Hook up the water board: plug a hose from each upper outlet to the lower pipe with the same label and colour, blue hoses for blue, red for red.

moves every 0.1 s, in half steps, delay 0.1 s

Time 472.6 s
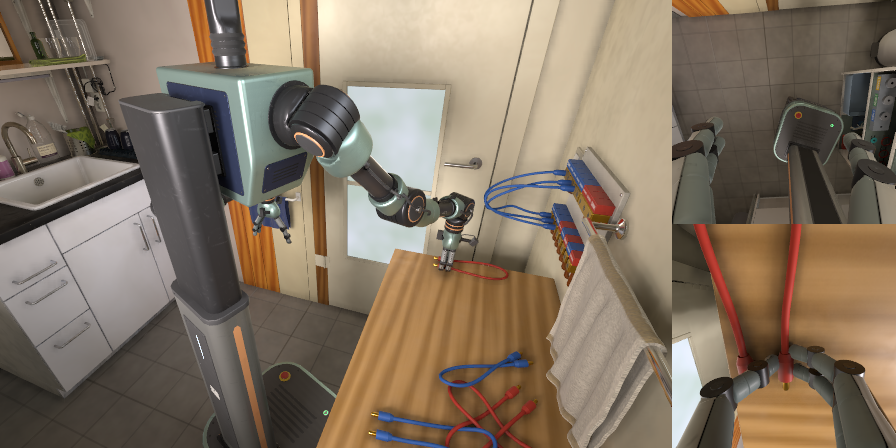C531 R593681486495600501470500405010t500488644i512513646m488515646e540595436 L439670523500600500589500454126t500575645i512426647m488426647e383611466

R507452496
R515430498503500501500
R526406501
R532390499504498500500
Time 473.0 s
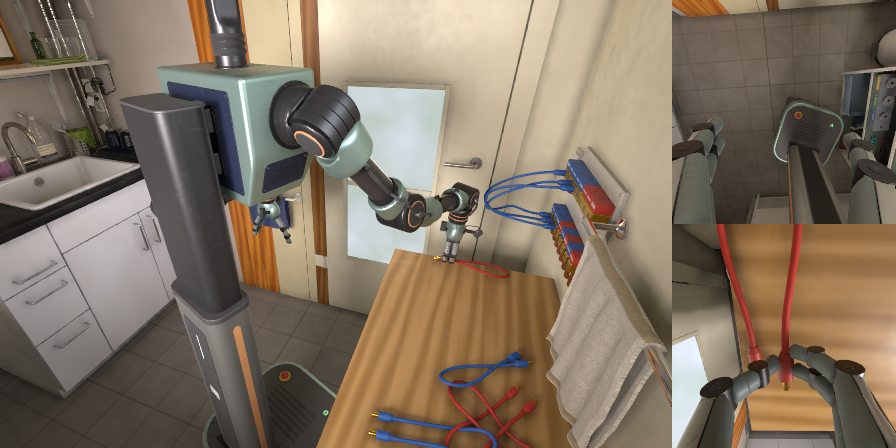C531 R596670486495600503470501405009t500488644i512513646m488515646e540597433 L439670523500600500589500454126t500575645i512426647m488426647e383611466

R532380495506496499500
R530374487508490498500
R526370482511482496500
R521374476515472494500
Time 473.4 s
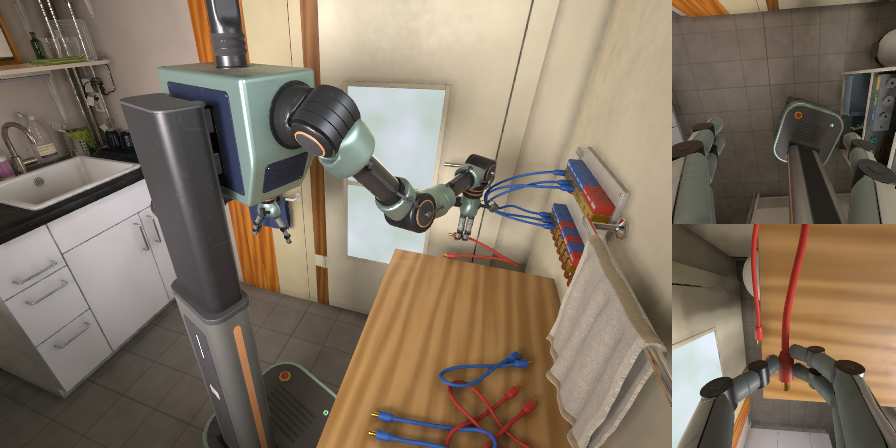C531 R602645485496600507475506403009t500488644i512513646m488515646e544595429 L439670523500600500589500454126t500575645i512426647m488426647e383611466

R518382471517462490500
R516396467519452484500
R514410469519444482500
R511426472517440481500
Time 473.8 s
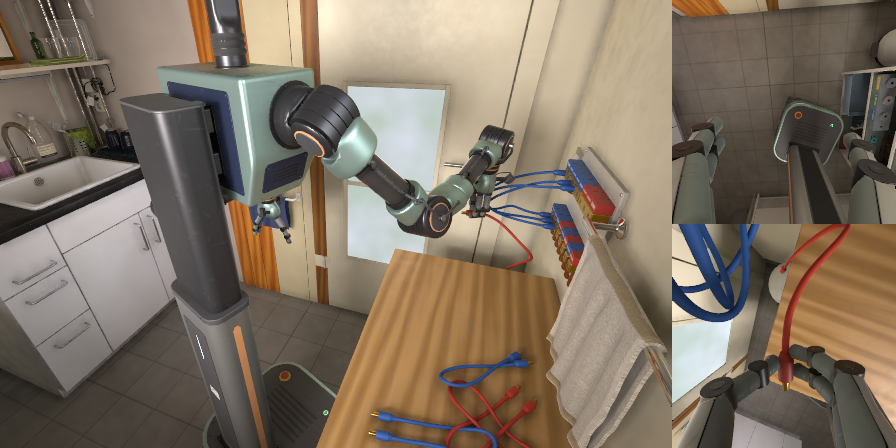C531 R607620479502598521510521403009t500488644i512513646m488515646e552593416 L439670523500600500589500454126t500575645i512426647m488426647e383611466

R511436475513440478500
R512444477509440476500
R513450478506440475500
R515454477504440475500
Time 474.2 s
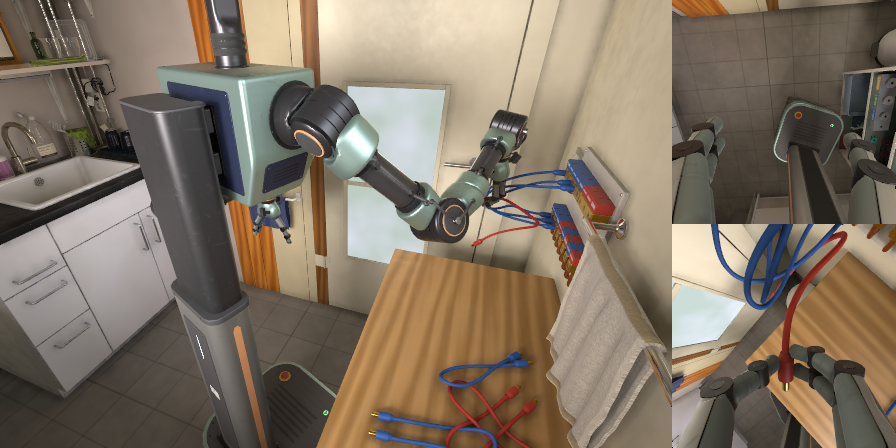C531 R610608474507595530554522418009t500488644i512513646m488515646e556590407 L439670523500600500589500454126t500575645i512426647m488426647e383611466

R516454476504440475500
R521456476501440474500
R521458476500442472500
R523460477497440472500
